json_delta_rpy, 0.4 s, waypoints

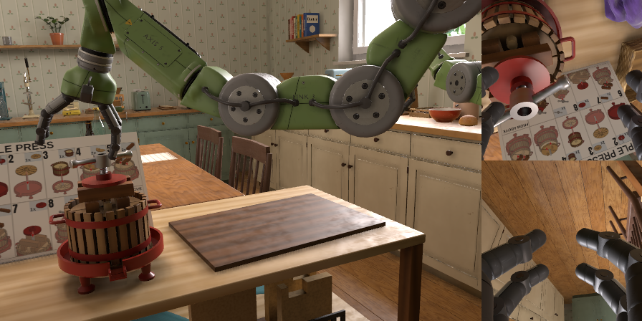R 548 -466 281, 36 -21 -91, 50 86 0, 26, tips 19 -21 146, 18 21 146, -18 21 147, -18 -21 146. L 597 536 299, 34 18 -92, 36 88 30, 113, tips 19 65 146, 18 -64 147, -18 -64 147, -18 64 147. Base. Camera -209 774 413, 77 -60 -21, -62 -78 -4

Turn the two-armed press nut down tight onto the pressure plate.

{"right": {"position": {"x": 0.1, "y": 0.0, "z": 0.0}, "grip": 0.21, "thumb": {"thumb_x": 0.0, "thumb_y": 0.3, "thumb_z": 0.7}, "index": {"index_x": 0.0, "index_y": 0.6, "index_z": 0.7}, "middle": {"middle_x": 0.0, "middle_y": -0.2, "middle_z": 0.0}, "ring": {"ring_x": 0.0, "ring_y": -0.1, "ring_z": 0.0}}, "left": {"position": {"x": -8.2, "y": 14.6, "z": -0.2}, "rotation": {"roll": -4.9, "pitch": -7.9, "yaw": 15.9}, "thumb": {"thumb_x": 0.0, "thumb_y": -0.7, "thumb_z": -0.1}, "index": {"index_x": 0.0, "index_y": 0.1, "index_z": -0.2}, "middle": {"middle_x": 0.0, "middle_y": 0.4, "middle_z": -0.1}, "ring": {"ring_x": 0.0, "ring_y": -0.4, "ring_z": -0.1}}}
